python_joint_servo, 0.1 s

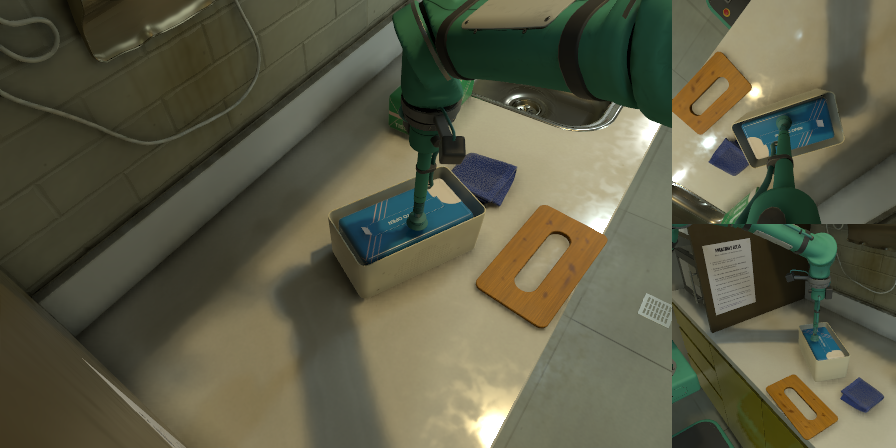R joints 29 26 4 86 -21 75 -14, 571 -284 965, 0 0 -100, 59 81 0, 40. Torso joints 525. Camera 363 139 1541, 42 -47 -78, -79 -61 -6
arm.servo_j([0.507, 0.460, 0.073, 1.495, -0.370, 1.311, -0.244])
arm.gripper.move(0.040)
torso.move(0.525)

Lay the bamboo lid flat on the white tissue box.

arm.servo_j([0.542, 0.433, 0.059, 1.497, -0.388, 1.361, -0.296])
